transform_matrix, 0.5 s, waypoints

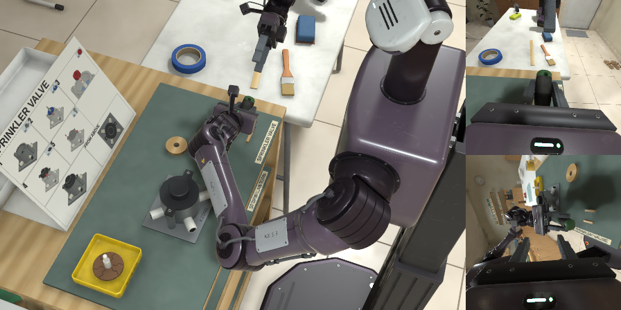R 416 -313 235, 0 93 -37, 1 -37 -93, 56. L 420 -238 128, -2 -85 -53, -100 3 0, 33. Base. Camera 91 801 1434, 19 -55 -81, -94 -35 1
right matrix: 1.000 0.005 -0.005 0.416 0.006 -0.372 0.928 -0.313 0.003 -0.928 -0.372 0.235; gripper: 0.056
left matrix: -0.015 -1.000 -0.020 0.420 -0.532 0.025 -0.847 -0.238 0.847 -0.002 -0.532 0.128; gripper: 0.033
base: 0.000 0.000 0.000

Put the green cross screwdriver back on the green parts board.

right matrix: 1.000 -0.002 -0.009 0.416 0.008 -0.373 0.928 -0.312 -0.005 -0.928 -0.373 0.234
left matrix: -0.009 -1.000 -0.009 0.422 -0.643 0.013 -0.766 -0.261 0.766 -0.002 -0.643 0.043; gripper: 0.000
